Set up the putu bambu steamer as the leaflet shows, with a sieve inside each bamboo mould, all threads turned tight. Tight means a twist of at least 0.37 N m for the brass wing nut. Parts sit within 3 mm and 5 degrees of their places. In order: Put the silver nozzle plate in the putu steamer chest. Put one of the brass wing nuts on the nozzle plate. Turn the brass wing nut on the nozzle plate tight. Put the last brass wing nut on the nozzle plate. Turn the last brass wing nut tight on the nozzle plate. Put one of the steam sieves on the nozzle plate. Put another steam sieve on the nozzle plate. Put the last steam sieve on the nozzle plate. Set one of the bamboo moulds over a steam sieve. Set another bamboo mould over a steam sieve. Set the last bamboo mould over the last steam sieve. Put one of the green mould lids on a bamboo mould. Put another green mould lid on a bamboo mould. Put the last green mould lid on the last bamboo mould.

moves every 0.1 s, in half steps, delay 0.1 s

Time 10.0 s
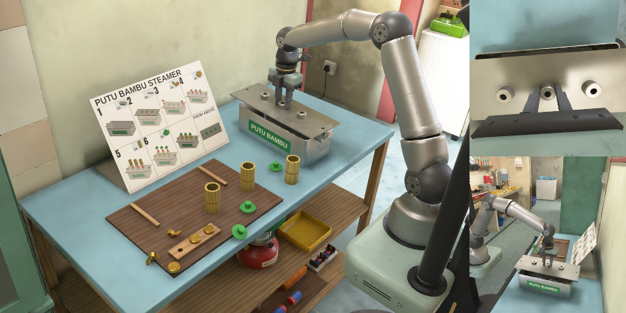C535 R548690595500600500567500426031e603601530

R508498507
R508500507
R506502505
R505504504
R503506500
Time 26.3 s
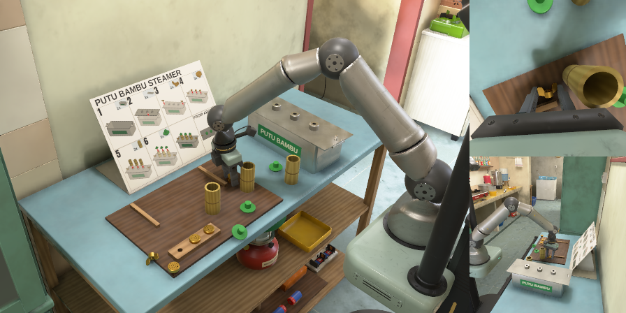C535 R506724536514599507548500412038e568613513

R502470506501518504500
R501474512502536506500
R502480516503550508500
R505484516503556508500
R505490516503558508500
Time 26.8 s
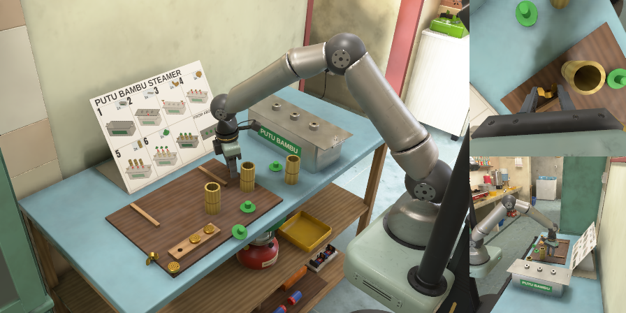C535 R506717538511599506525503403038e572609512

R503492518503560508500
R502494516503560508500
R502494516502560509500
R504496515500560507500
R505496516500560507500
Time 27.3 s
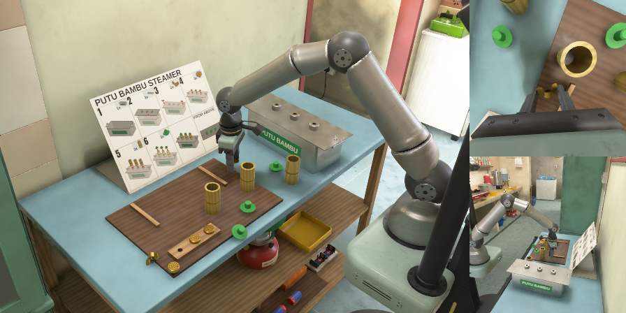C535 R507715543506600503463505407038e573607510

R502496516500558507500
R502498516500558507500
R502500516499560506500
R504500515496560505500
R504500515496560505500
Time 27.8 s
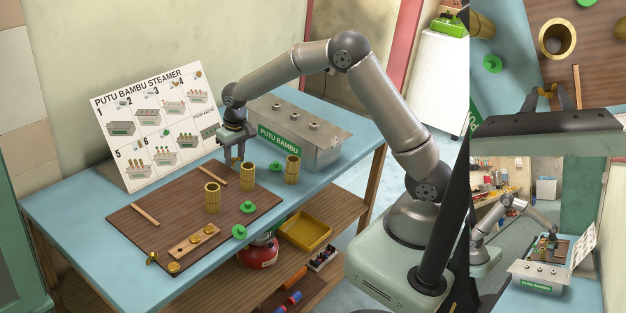C535 R508714548501600501418501443038e573607509

R504500515496560505500
R502500513496560505500
R502502513496560505500
R504504515495560504500
R505506516494560505500
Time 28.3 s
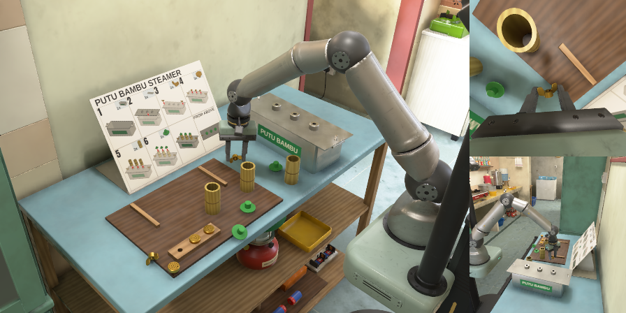C535 R509715552496600498400496497038e573607508

R502506516494558505500
R504506515492558503500
R504510515492560503500
R502512513492560503500
R502512513491558502500
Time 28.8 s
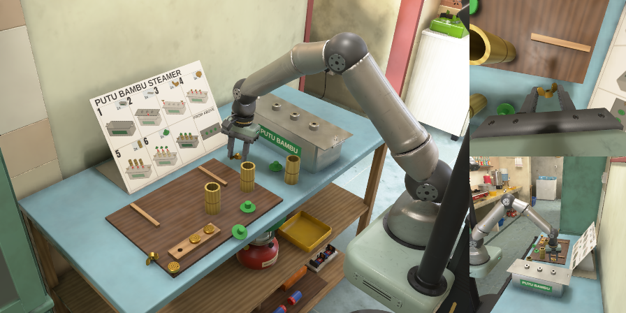C535 R510717556490599495415494552038e572608509

R504514515490558500500
R502514513491554502500
R501516512491546502500
R503520510496528501500
R503524510498512501500
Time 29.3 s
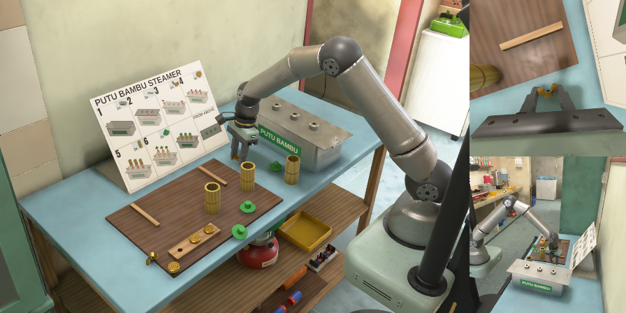C535 R510721559486599492450500586038e569610510

R502524506
R501522502
R500512500
hold
hold
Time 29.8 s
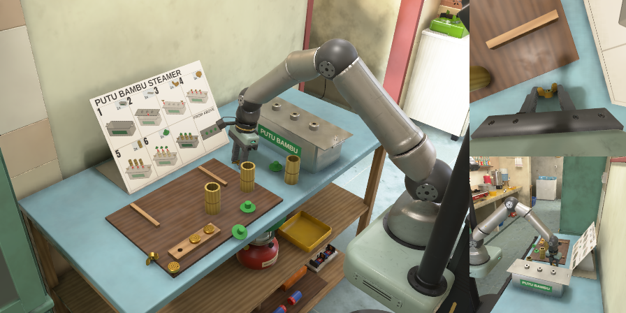C535 R511726560485599492452500588038e567613512

hold
R499500498500500500520
hold
hold
hold
R500490500502500499500
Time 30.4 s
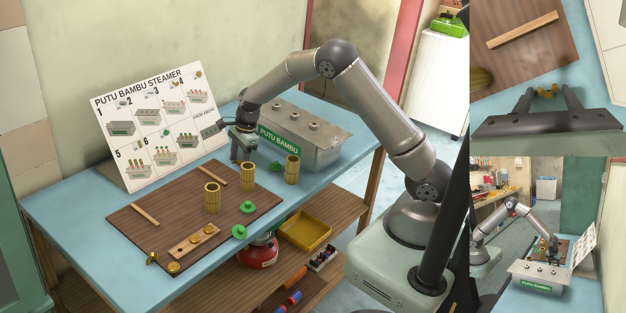C535 R511726560485599492452500588058e567613512

R500470500502500496500
R501462502508498487500
R506474505520494467500
R508486504528490454500
R505490504532490449500
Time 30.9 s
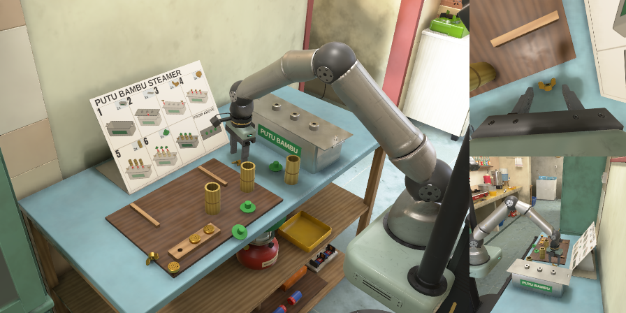C535 R512719561502600503449499586058e565612505

R504492505532492449500
R500494500530494453500
R496494498522494463500
R491496494513496478500
R491498494506498488500
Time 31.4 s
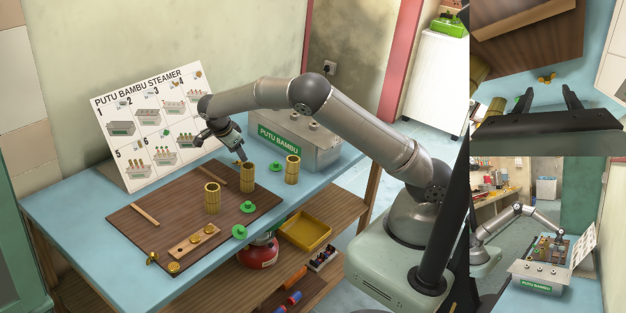C535 R511717561539588527443500582058e550626491

hold
hold
R500500500
hold
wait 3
R500514500
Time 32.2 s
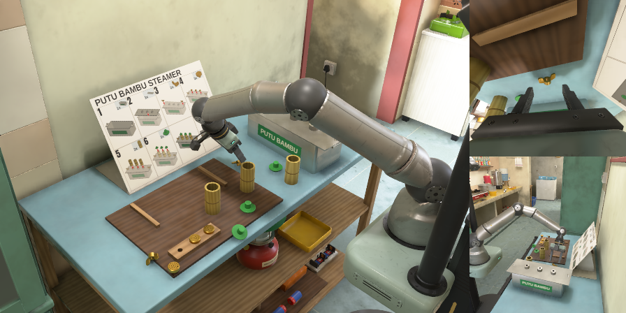C535 R510717560542586529443500582058e548628490

R500528500500502503500
R500532500
R500528500
R499524498
R500518500
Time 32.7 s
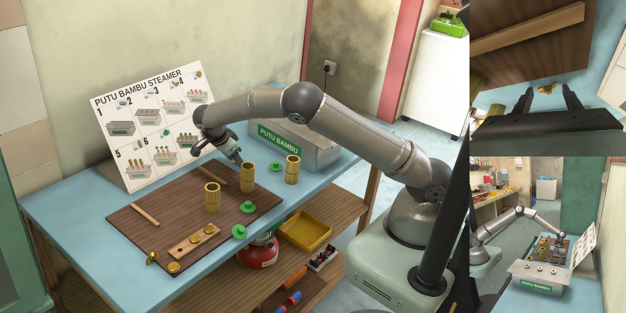C535 R510724560541587528443500582058e547631491

hold
hold
R500502500500500500460
R500502500500500500460
R500502500500500500460
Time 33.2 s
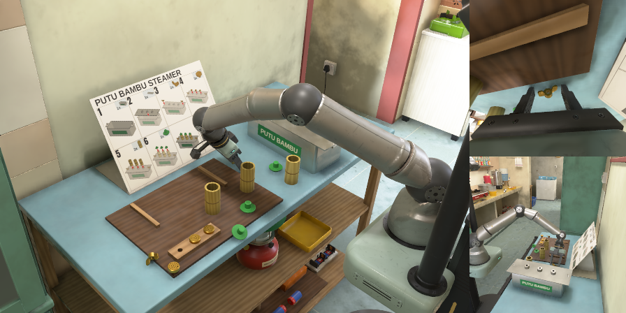C535 R510725560541587528443500582054e546632491

R501502502500500500490
R501502502500500500490
R501502502500500500490
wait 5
R501488502
R503470508498500501500
R508452527491500514500
R514444549482500529500
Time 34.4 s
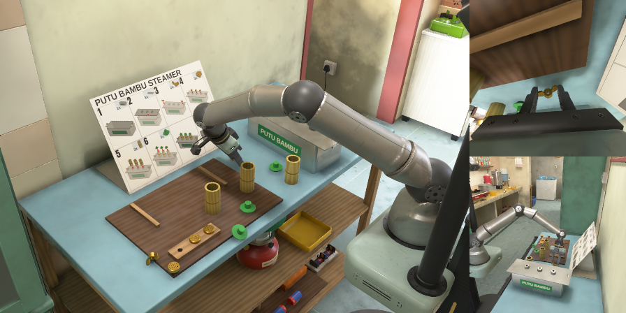C535 R511721561540588527443500582038e547630491

R519444566473500540500
R517448570466500548500
R517448570466500551500
R516448565466500551500
R514450562466500551500
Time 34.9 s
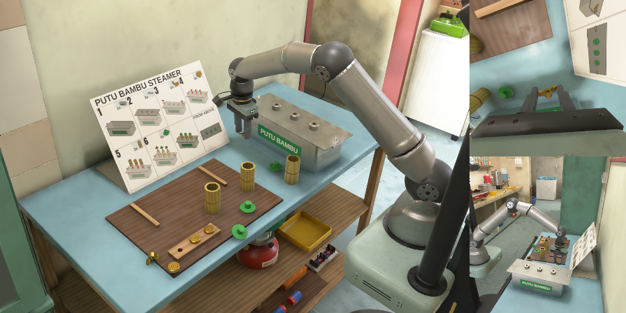C535 R515706579501600500443500582038e566614511

R515452564464500552500
R514452565464500552500
R516456568464500552500
R518460574464500552500
R523466580464500552500
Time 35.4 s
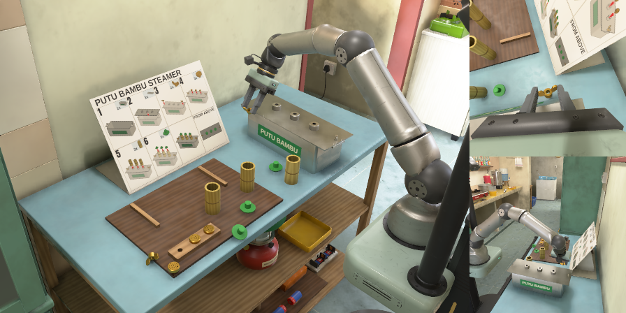C535 R519694595460587472443500582038e584616536

R525474586467500550500
R528482587469502546500
R524494569478500531500
R518502547489500518500
R507502522
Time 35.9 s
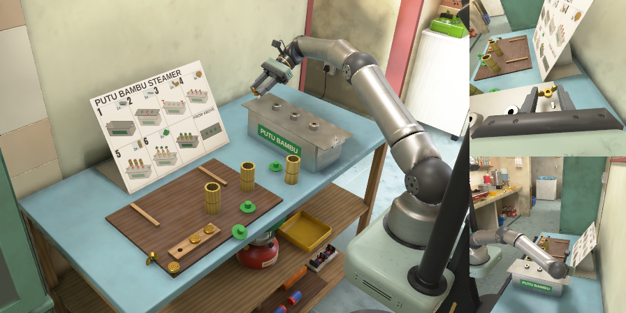C535 R526688617430554452443500582038e598641561

R503502508
R500502500
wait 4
R501500502
R505504504499500498500
R506506505498500497500
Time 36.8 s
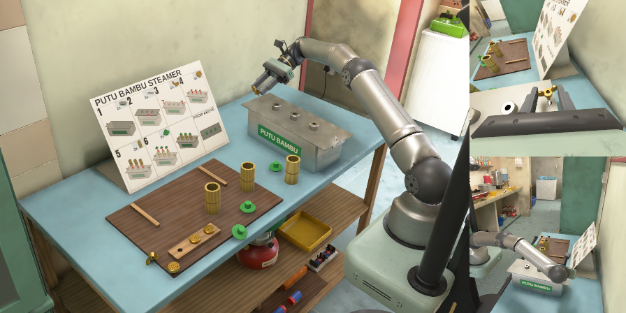C535 R527688620429550451444500583038e599646564

R505508504498500497500
R504510502
R504510502
R501512502
R500510500
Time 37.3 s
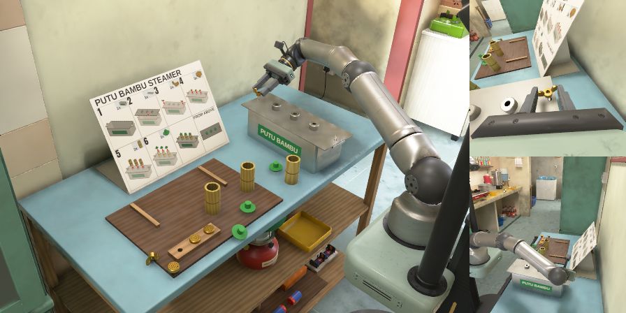C535 R528690621430551451444502583038e599649565

R500510500
R500510500
R500512500
R500510500
R500508500
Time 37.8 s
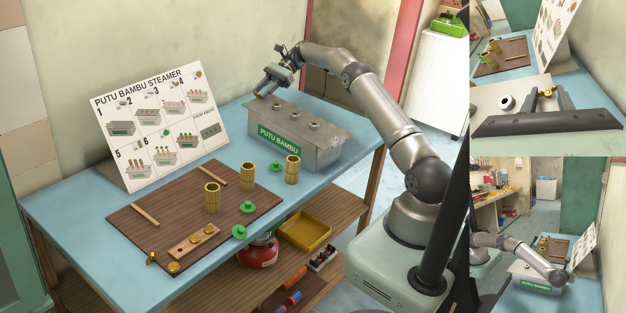C535 R528693621430551451444502583038e599650566

hold
R500500500
hold
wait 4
R500500500499500498512
hold
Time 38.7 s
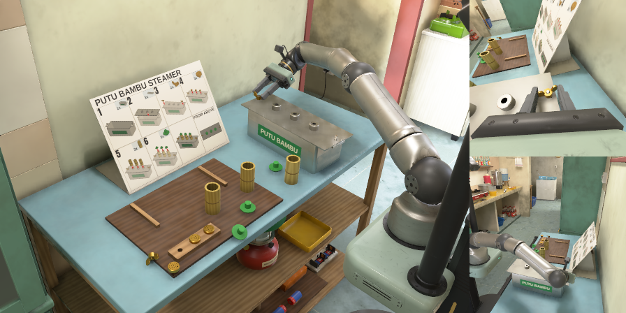C535 R528693621429551451444502583039e599650566

hold
hold
R500502500506502495500
R500502500518506481500
R500498500529510468500
R500498500534512462500
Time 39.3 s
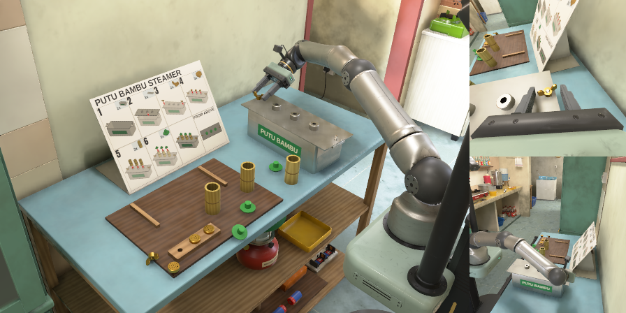C535 R529694621431555453445501583050e598645563

R501500502539512458500
R501500502541514454500
R503498500541514454500
R503498500540514457500
R501498502539514458500
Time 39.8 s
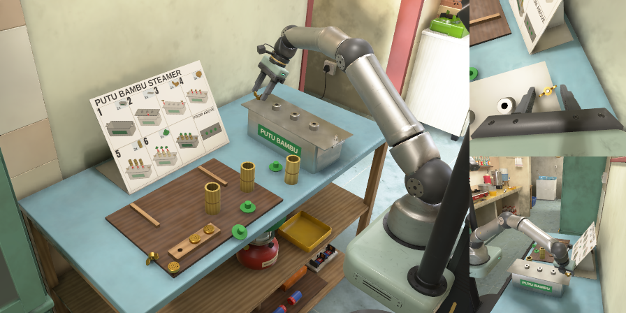C535 R529694621458590489454489588050e587624545

R500498500536512461500
R504494502529504468500
R516490505518486481500
R525490516508478491500
R523494538502486496500
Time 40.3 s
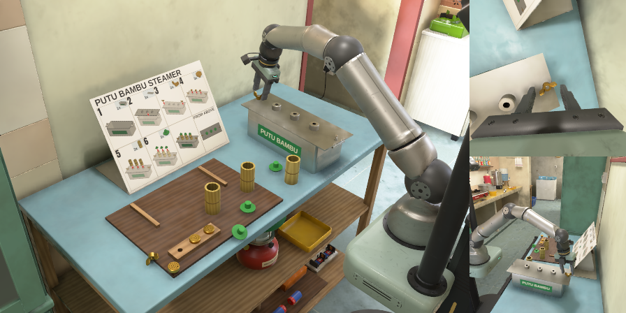C535 R531692622486597518452477584050e577617531

R507498550
R482502546
R472500526
R490502497
R505500474502498499500
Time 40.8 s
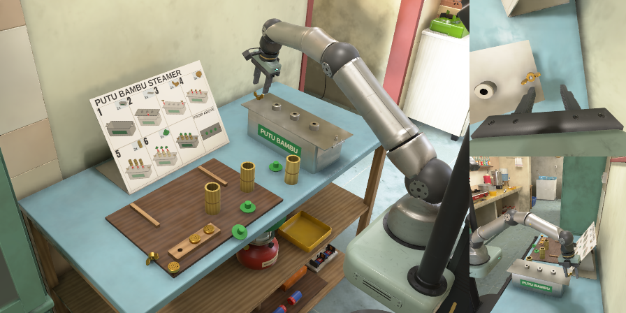C535 R530691632487597518446478581050e577626540

R498498464502494499500
R482502463502490499500
R473500468502488499500
R463500470500488497500
R457500482500488497500
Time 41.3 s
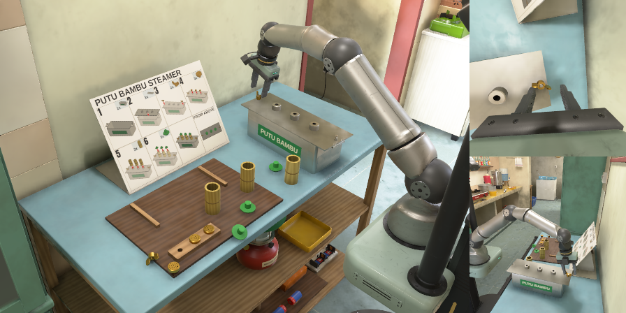C535 R528691624487597519441477577050e576620533

R458500494502488499500
R464502509502488499500
R472502519502488499500
R482502529502488499500
R496500535502488499500
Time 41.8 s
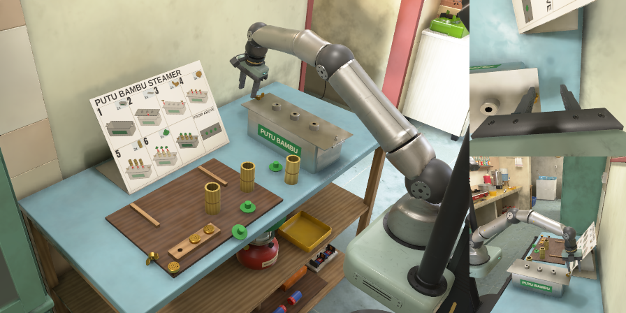C535 R519691623487597519432477570051e572626535

R513500538502488499500
R522500533503488498500
R529500526503488498500
R535502516502488499500
R536500501502488499500
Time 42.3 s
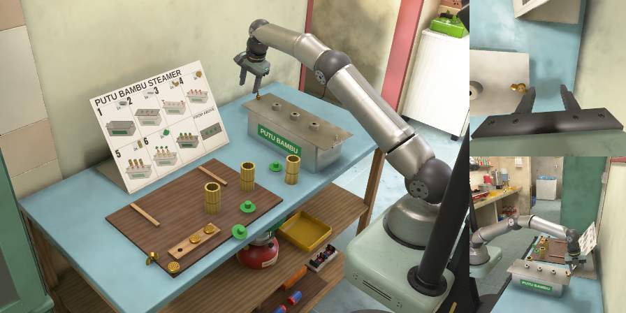C535 R520692631487597519424478561050e574632543

R532500489502488496500
R524500475502488496500
R516500465500490497500
R503500458500490497500
R488500457502488496500
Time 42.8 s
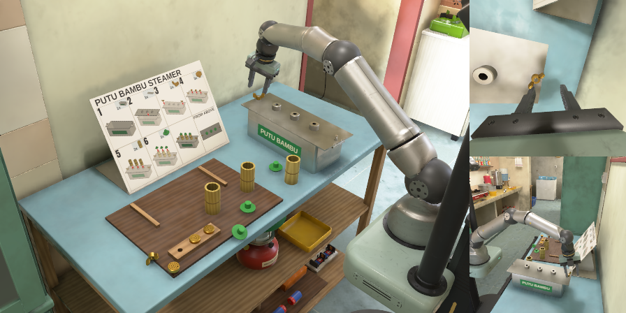C535 R528692628487597519417478552050e578622538

R476502458500488497500
R468500467500488497500
R463500480500488497500
R462502493502488499500
R469502508502488499500
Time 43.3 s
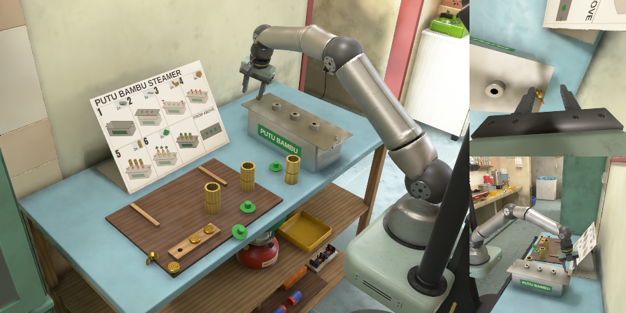C535 R523692619487597519412480542050e576619532

R475500514502490499500
R488500511
hold
R501500502
hold
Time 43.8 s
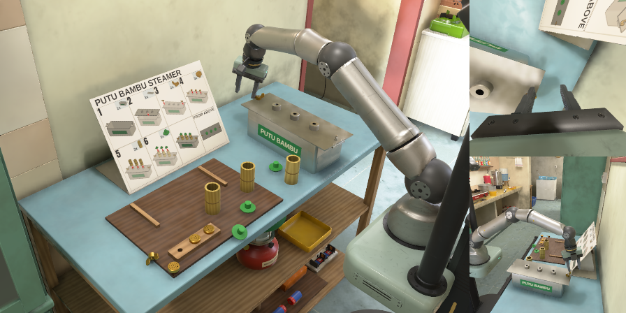C535 R517692621487597519408481535050e574623534

R498500507500498500500
R494500519502492499500
R497502532500490497500
R506502538500488497500
R515502536503488498500
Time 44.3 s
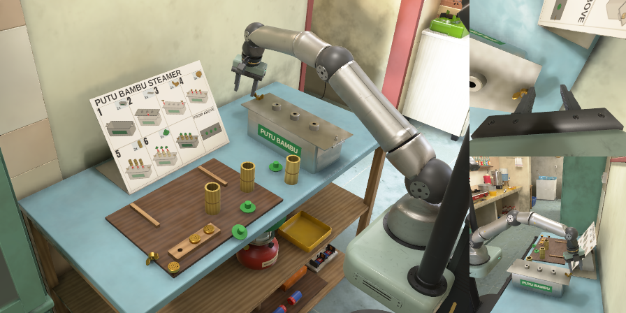C535 R516692624487597518407482531051e573627538

R523500528503488498500
R529500516503488498500
R534502502502488499500
R533500488502488499500
R529500476502488496500
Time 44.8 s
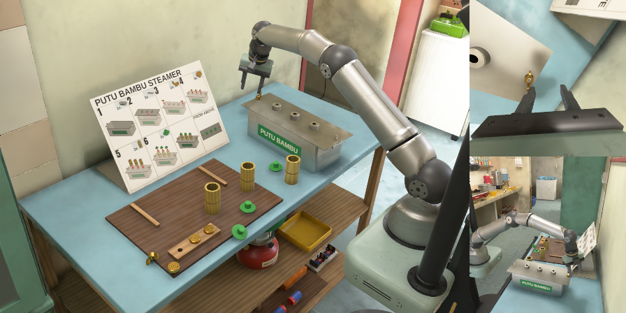C535 R522692630486597519404483520050e577628541

R521500464502488496500
R508500457500488497500
R496500455500488497500
R485502456500488497500
R476500465502488496500
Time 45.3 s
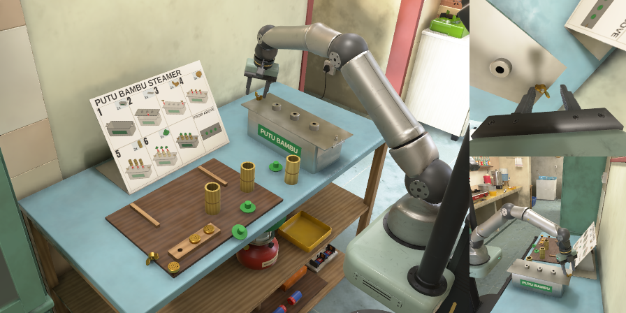C535 R526693619486597519401485507050e580617533

R469500478503488498500
R466500491502488499500
R465502504500488497500
R468502517500488497500
R477502530502488499500
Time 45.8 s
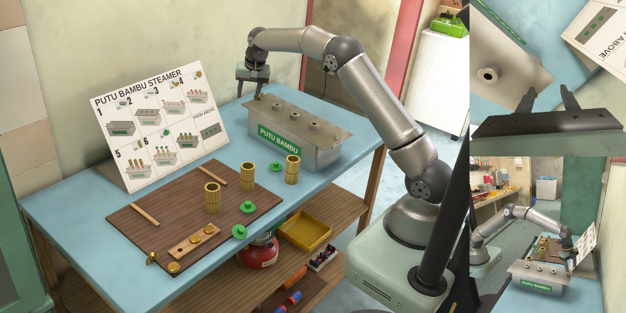C535 R518693616487597519401488495050e577618532

R492502539502488499500
R500502540502488499500
R510502537502488499500
R523500528502488499500
R530500517503488498500
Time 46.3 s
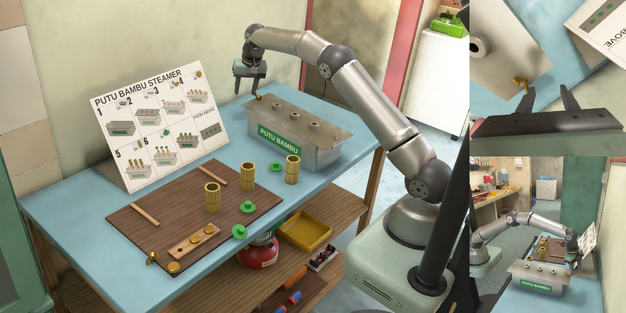C535 R517693625487597518402490484050e575627540

R534500505503488498500
R536500491502488499500
R535502476500488497500
R527502472502490496500e508462471
R514502482e500480480
